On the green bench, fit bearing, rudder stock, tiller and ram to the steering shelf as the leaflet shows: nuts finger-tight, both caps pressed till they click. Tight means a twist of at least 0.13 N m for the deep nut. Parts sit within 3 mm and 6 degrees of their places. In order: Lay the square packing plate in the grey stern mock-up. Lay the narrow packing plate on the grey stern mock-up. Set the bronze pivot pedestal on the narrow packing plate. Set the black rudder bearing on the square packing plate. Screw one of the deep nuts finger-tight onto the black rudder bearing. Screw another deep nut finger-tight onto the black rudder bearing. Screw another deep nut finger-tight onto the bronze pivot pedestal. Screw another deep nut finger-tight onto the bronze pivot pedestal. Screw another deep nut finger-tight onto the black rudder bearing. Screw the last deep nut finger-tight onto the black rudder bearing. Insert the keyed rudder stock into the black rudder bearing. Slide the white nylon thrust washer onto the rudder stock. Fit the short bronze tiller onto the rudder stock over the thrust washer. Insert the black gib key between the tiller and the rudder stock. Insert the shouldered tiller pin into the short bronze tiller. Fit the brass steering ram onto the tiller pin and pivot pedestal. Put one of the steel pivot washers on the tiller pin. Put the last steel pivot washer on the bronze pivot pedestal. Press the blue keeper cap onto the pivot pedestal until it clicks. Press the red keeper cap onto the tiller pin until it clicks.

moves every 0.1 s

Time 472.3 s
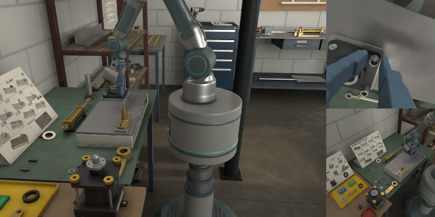C524 R445631581500600500504500400028e497489563

R507499501500442500500
R507498502500442500500
R506499503499443500500
R505500504499443500500
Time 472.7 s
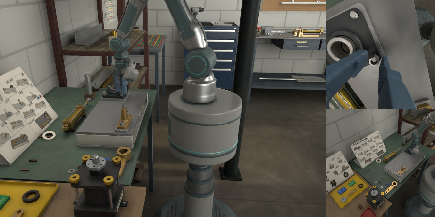C524 R447631583499600500579500439028e498488564

R504502505500442500500
R503503506500442500500
R500502505500442500500
R497500504500446500472
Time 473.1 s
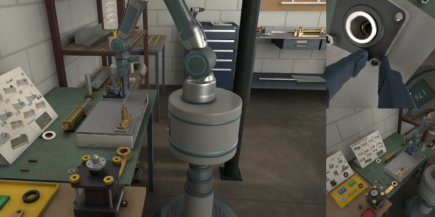C524 R447632585500600500599500512028e497489565

R498500502500467500500
R500500500500489500500
hold
hold
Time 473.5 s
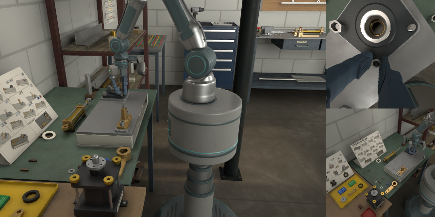C524 R446633586500600500591500540018e497490566

hold
R502499498500525501500
R502499496501549501500
R501499495501558500500
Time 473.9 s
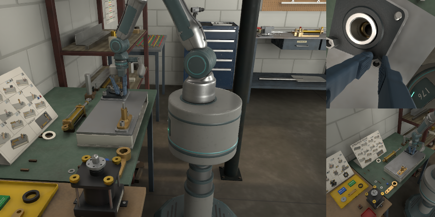C524 R447633585500600500600500495018e497489565

R501499495500558500500
R500499495500558501500
R499499496501558500500
R499499497501558500500
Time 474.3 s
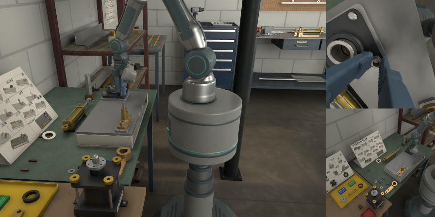C524 R446633583500600500568500427018e496489564

R498499497501557500500
R498499498501557500500
R498499499501558500500
R498499500501558500500
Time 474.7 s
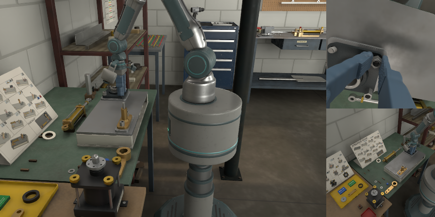C524 R444633583500600499476499403018e495490564

R498499501501558500500
R499499501502558499500
R499499502502558499500
R500499502501558499500
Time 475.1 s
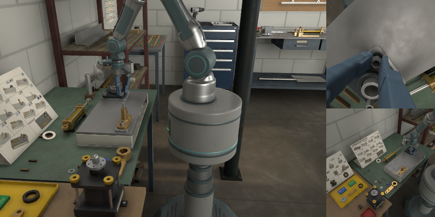C524 R442633584500600500410499456018e495490565

R501499503501558499500
R501499503501557499500
R502499503501557498500
R503499502501558498500
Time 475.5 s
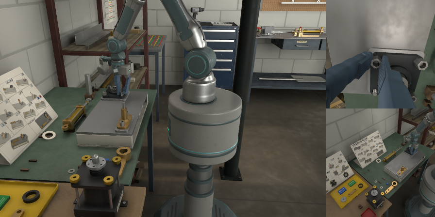C524 R442633586499600499409500541018e494491566

R504499502501558498500
R504499501501558498500
R505499501500558498500
R505499500500557499500
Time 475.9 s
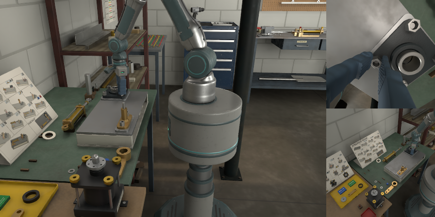C524 R444633587499600500473500596018e495490566

R505499499500553499510
R504499499500534499500
R502498500
hold
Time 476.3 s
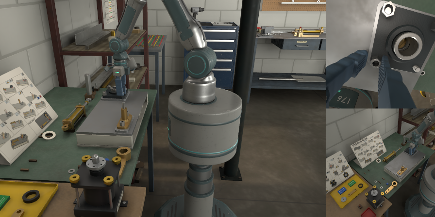C524 R445633587499600500514500599028e496490566

hold
hold
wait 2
R498499500500476500500
R496498501499452500500
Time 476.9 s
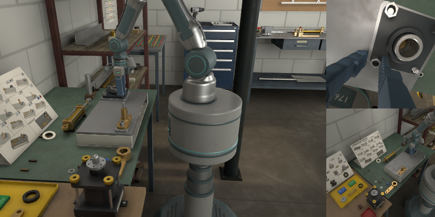C524 R444633587500600500499500600028e495490566

R495495499499443500500
R496494497500443500500
R497495495500443501500
R497497495499443501500
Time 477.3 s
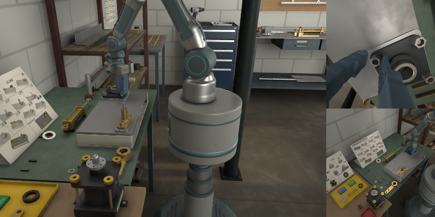C524 R442631587500600500424500564028e495490566

R498499494499443500500
R499499493500443500500
R501499493500443501500
R502499494499443501500
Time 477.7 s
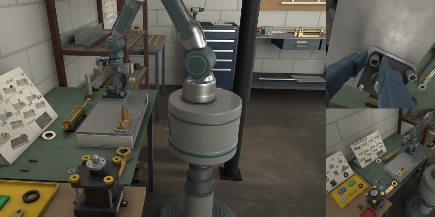C524 R441631584500600501401500483028e495490564

R504499494499443500500
R505499495499443500500
R506499495499443500500
R506498497499443500500
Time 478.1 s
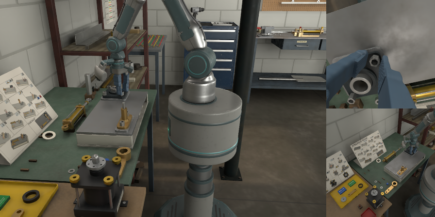C524 R443631582500600500440500420028e496489563

R507498498500443500500
R508499499500443500500
R507499500499443500500
R506499502499443500500
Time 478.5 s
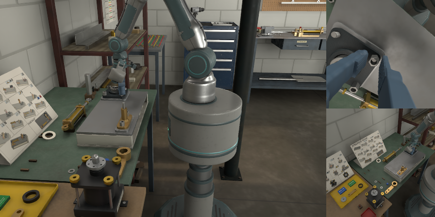C524 R446631582500600500533500406028e498489563

R506499503499443500500
R506500504500443500500
R504502505500443500500
R502503505500443500500
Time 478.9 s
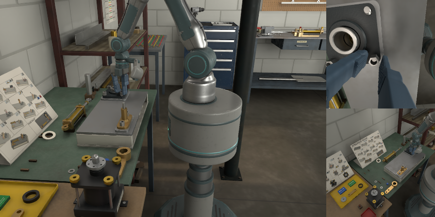C524 R448632584499600500593500464028e498488564

R500503505500443500500
R498502505500447500472
R498500503500467500500
R500500500500488500500
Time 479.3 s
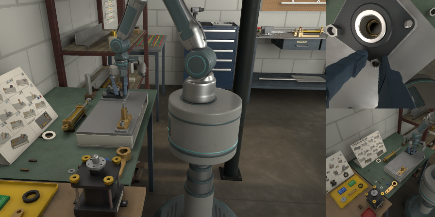C524 R447633586500600499594500534028e496490566

R501499499
hold
hold
hold
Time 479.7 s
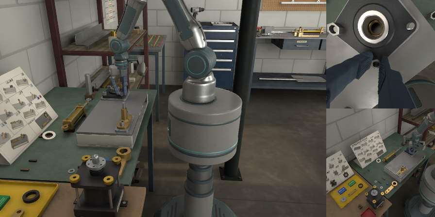C524 R446633586500600500593500536018e496490566

hold
R502499497500525501500
R502499495501549500500
R502499494501557500500
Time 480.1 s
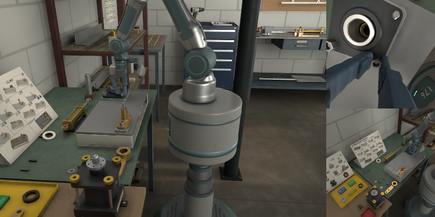C524 R447633585500600500600500491018e496490565

R501499494500558501500
R500499495500558500500
R499499495500558500500
R498499496501558500500
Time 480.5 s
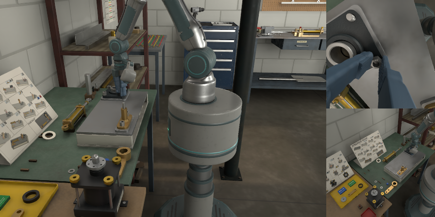C524 R446633583500600500557500418018e496490564

R498499497501557500500
R497499498501557500500
R497499499501558500500
R497499500501558500500
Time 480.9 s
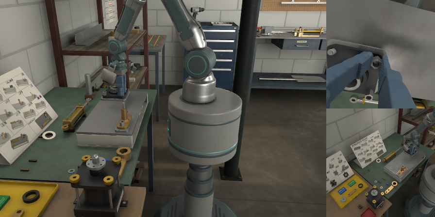C524 R444633583500600499473499404018e495490564

R498499501501557500500
R498499501501557499500
R499499502502557499500
R500499503502557499500
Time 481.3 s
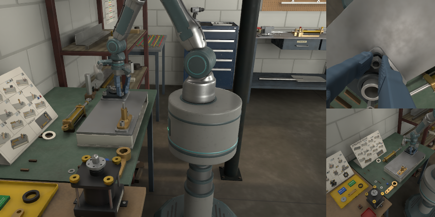C524 R442633584500600499409499458018e494491565

R500499503501557499500
R501499503501557499500
R502499503501557498500
R503499503501557498500
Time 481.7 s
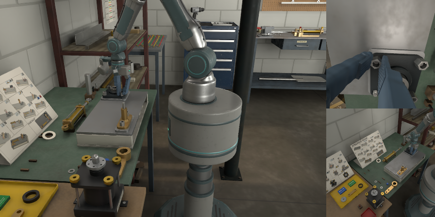C524 R442633586499600499409500542018e494491566

R504499503501557498500
R505499502501557498500
R506499501500557498500
R506499500500557498500
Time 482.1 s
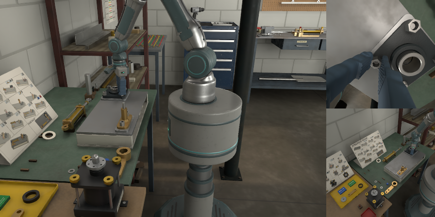C524 R444633587499600500473500596018e495491566

R506499499500553498510
R505498500500533498500
hold
R502498500499501499500
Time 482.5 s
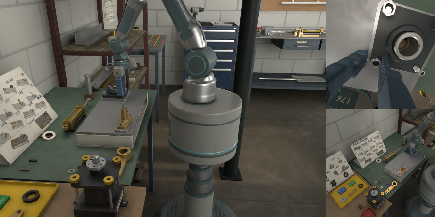C524 R445633587500600500513500599028e495490566

hold
R500499499500500500500
R500499499
hold
hold
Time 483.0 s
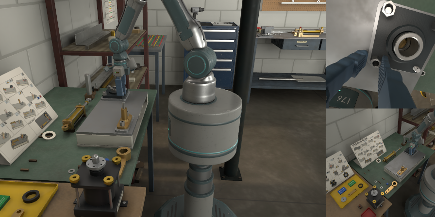C524 R445633587500600500514500599028e495490567

R499498500500476500500
R496496501500452500500
R495494499500443500500
R495494497499442500500
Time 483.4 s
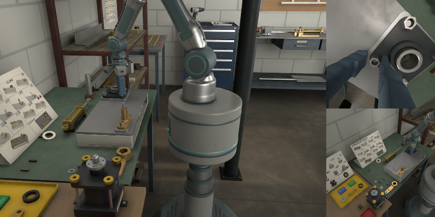C524 R443632588500600500458500591028e495490566

R496495495499442500500
R497498495499443501500
R499499494499443501500
R500499493500443501500
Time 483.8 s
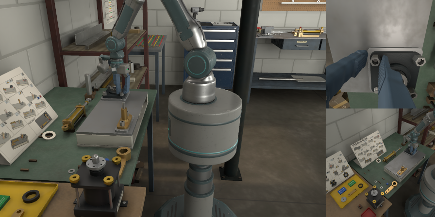C524 R442631586501600500403501526028e495490565

R501498493500443501500
R502498493499443500500
R504499494499443500500
R505499495499442500500
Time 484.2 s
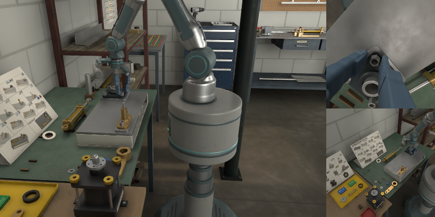C524 R442631583500600500418500443028e495490564

R506499496499442500500
R506499497499443500500
R507499498500443500500
R507499499500443500500
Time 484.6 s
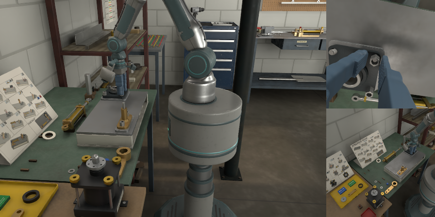C524 R444631582500600501491501400028e497489563

R507499500499443500500
R507499502499443500500
R506499503499443500500
R505499504500443500500
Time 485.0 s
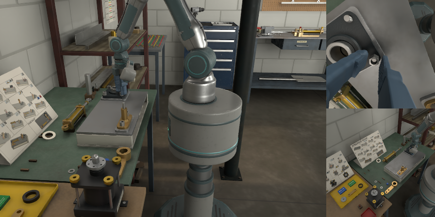C524 R447631582500600500571500429028e498488564

R504501505500442500500
R503504505500442500500
R500504505500443500500
R497503505500447500472
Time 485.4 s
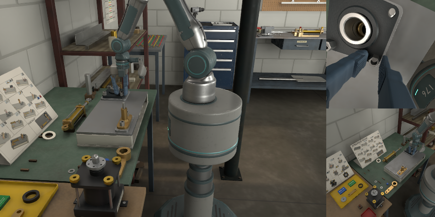C524 R448633585499600500600501509028e497489565

R498501503500467500500
R500499500500489500500
R501498499
R502499499500500500500
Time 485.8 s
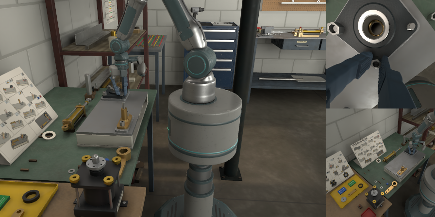C524 R446633586500600500593500537018e496490566

hold
R502499498500504500500
R503499497500525500500
R503499495500547500500
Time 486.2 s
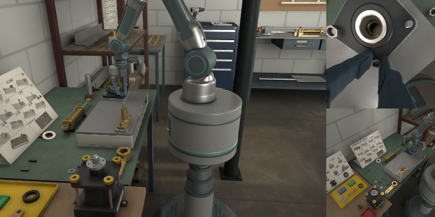C524 R446633585500600500597500523018e496490566

R502499494501557500500
R501499494501559500500
R500499494500560500500
R499499495500561500500
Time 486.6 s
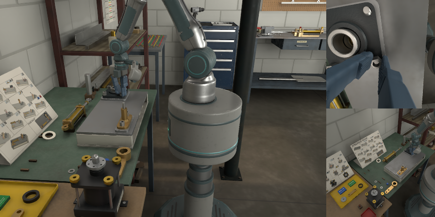C524 R446633584500600501580500440018e496490565

R498499496500560500500
R498499497500559501500
R498499498501559500500
R497499499501560500500
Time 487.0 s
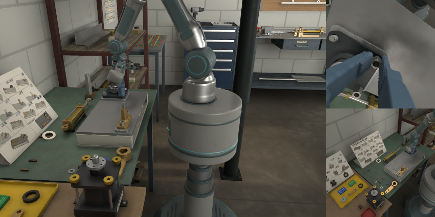C524 R444633583500600500504500400018e495490564

R497499500500561500500
R498499501501559500500
R499499502501558500500
R499499502501559500500
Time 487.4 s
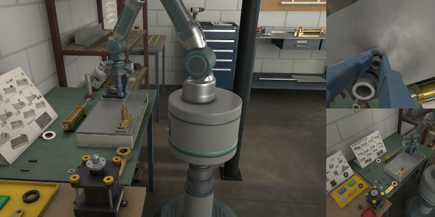C524 R443633583500600499424500435018e494491565

R500499503501559499500
R501499503501559499500
R502499503501558499500
R503499503501558498500
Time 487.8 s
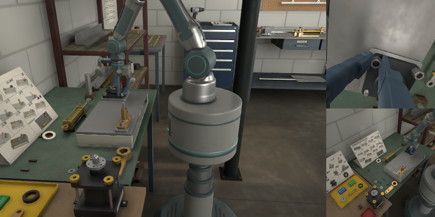C524 R442634585499600499402499518018e494491566

R504499503501559498500
R505499502501555498500
R504499501501535498500
hold
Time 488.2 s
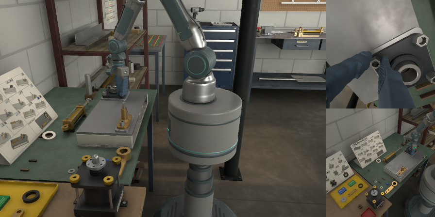C524 R443634587499600500438499579020e494491566

hold
R503499498
R501499499500500500500
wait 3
R501499499500500500510
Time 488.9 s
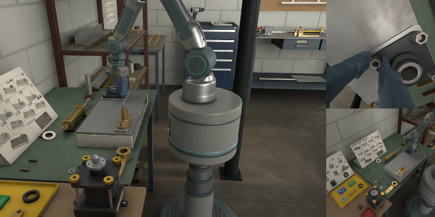C524 R443634587499600501440499580020e494491566

R502499499500500500508
R503498498499501499500
hold
hold
